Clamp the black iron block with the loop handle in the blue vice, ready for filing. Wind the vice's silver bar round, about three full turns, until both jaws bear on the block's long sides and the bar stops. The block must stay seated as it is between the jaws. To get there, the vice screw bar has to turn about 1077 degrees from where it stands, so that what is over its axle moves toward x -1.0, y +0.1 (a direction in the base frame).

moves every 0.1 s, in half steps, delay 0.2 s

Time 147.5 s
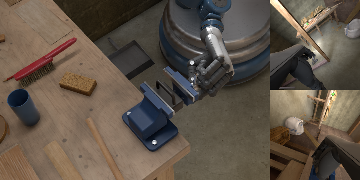C554 R510734407430534438566497425000t530562614i523578680m509562606r486557594l468555585e453654521 L625681503500600501436500577136t521516675i530352677m506351678r482350673l460353646e616683617

R502496502i509460484
R501496510i508463484
Ri507469486
R496496517i507468486
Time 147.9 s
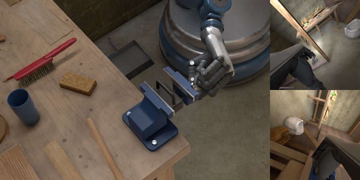C554 R510734406429534438565498424000t530562614i523573678m509562606r486557594l468555585e454654521 L625681503500600501436500577136t521516675i530352677m506351678r482350673l460353646e616683617

R496496517i508467485 L500498504
hold
Ri508466484 L498496504
Ri508466484
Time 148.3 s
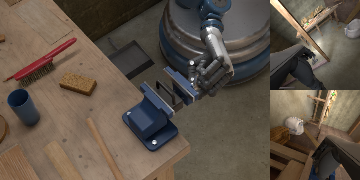C554 R510734406430534438565497424000t530562614i524573678m509562606r486557594l468555585e454654521 L625681503500600501436500577136t521516675i530352677m506351678r482350673l460353646e616683617

Ri509465483
hold
Ri508467484
hold
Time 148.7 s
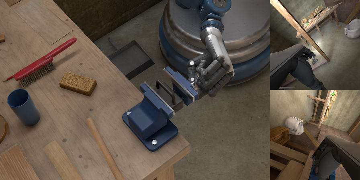C554 R510734406430534438565497424000t530562614i524570678m509562606r486557594l468555585e454654521 L624681503500600501436500577136t521516675i530352677m506351678r482350673l460353646e616683617

R498498518
hold
hold
L500498504
